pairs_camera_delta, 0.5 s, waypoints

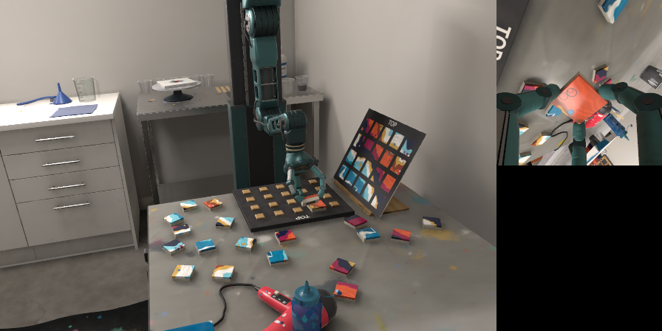R 185 98 1281, 23 92 -32, 17 -36 -92, 58, tips 0 -37 152, 32 18 152, -33 19 152. Base. Camera 705, -6 -93 -37

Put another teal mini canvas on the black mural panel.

position x=-18 y=-17 z=+24 rotation rx=-4.1 ry=-50.5 rz=+11.4 grip=-15 thumb thumb_x=+0 thumb_y=+6 thumb_z=-1 index index_x=-8 index_y=-4 index_z=-2 middle middle_x=+8 middle_y=-5 middle_z=-2 | base forward=+0 left=+0 turn_left=+0.0
